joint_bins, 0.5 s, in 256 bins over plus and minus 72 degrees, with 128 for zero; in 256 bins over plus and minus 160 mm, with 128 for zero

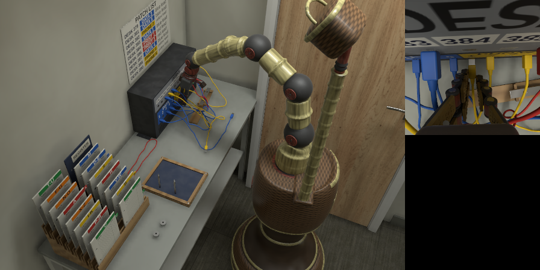R joints 29 12 43 73 6 39 -21, 627 -308 913, 23 -5 -97, -21 -98 0, 13. Torso joints 159. Camera 165 1292 2308, 16 -69 -71, -98 -22 0

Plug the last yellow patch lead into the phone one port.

127 132 126 124 128 130 129 0 128
